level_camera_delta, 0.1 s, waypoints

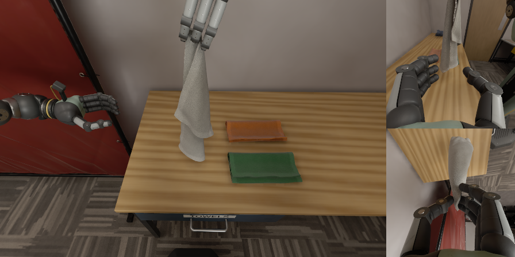R 9 137 388, -27 94 21, -19 16 -97, 0, tips 0 -2 140, 23 25 147, 0 16 143, -23 21 147. L -256 372 382, 99 15 0, 0 2 -100, 49, tips 0 34 145, 23 -32 147, 0 -32 146, -23 -32 147. Base. Head 0 49. Camera 1444, 0 75 66, 100 0 0

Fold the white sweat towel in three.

R501500500t500508495i500500500m500488495r500500500 L547493498500500501489t500496500i500504500m500504500r500504500 B500500500 E500501
